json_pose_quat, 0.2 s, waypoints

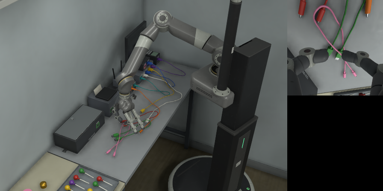R 352 484 79, -6 12 -99, -99 -12 5, 23, tips 0 -24 158, 30 125 157, 0 22 160, -30 125 157. Base. Camera -971 1521 1523, 60 -54 -60, -66 -75 1
{"arm": {"position": [0.352, 0.484, 0.079], "rotation": [0.025, -0.746, 0.662, 0.062], "gripper": 0.023, "thumb": [0.000, -0.024, 0.158], "index": [0.030, 0.125, 0.157], "middle": [0.000, 0.022, 0.160], "ring": [-0.030, 0.125, 0.157]}, "base": [0.000, 0.000, 0.000]}

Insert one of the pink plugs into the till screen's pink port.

{"arm": {"position": [0.316, 0.536, 0.079], "rotation": [0.017, -0.809, 0.583, 0.071], "thumb": [0.000, -0.025, 0.158], "ring": [-0.030, 0.124, 0.157]}}
